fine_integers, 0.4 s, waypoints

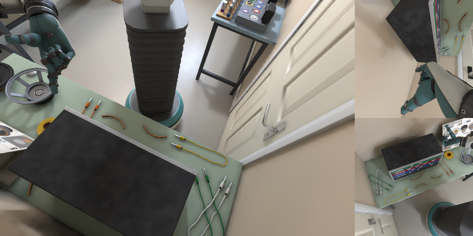R 590 -323 1324, 95 3 32, 31 24 -92, 72, tips 15 -12 123, 16 105 124, 6 44 74, -10 40 66, -21 39 60. Base. Camera 892 -109 1632, -44 18 -88, 17 98 12
58987,-32299,132427,-8379,10253,-11297,7199,1510,-1229,12299,1558,10548,12381,567,4390,7444,-1000,4019,6642,-2104,3901,5997,0,0,0

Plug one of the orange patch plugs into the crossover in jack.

58516,-27293,130911,-15701,989,-13203,7160,1492,-1200,12307,1573,10563,12422,566,4388,7433,-1068,4040,6634,-2074,3911,5990,-2,-3,0
